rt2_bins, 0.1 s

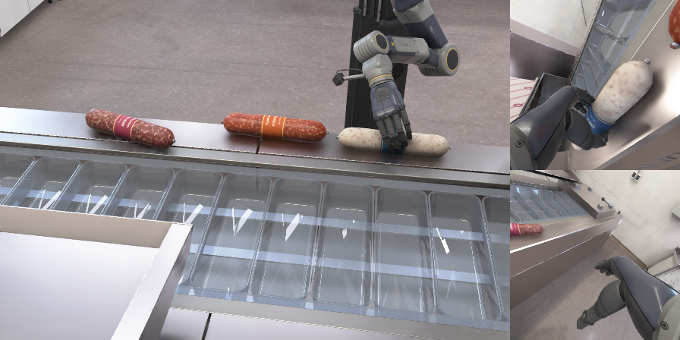R 430 -318 1147, 9 13 -99, 91 -42 2, 96, tips 15 -12 123, 21 106 124, 4 106 125, -13 107 122, -28 104 102. L 263 432 933, -24 39 -89, -72 -68 -10, 57, tips 15 -11 124, 21 -84 126, 4 -84 125, -12 -84 122, -28 -81 109. Camera 1350 1362 1811, -48 -67 -57, -81 59 -1

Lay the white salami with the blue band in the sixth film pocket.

0 128 128 128 128 128 128 0 128 128 128 128 128 128 128 128 128 128 128 128 128 128 128 128 128 128 128 128 128 155 128 125 128 128 132 128 128 126 128 128 131 128 128 128 128
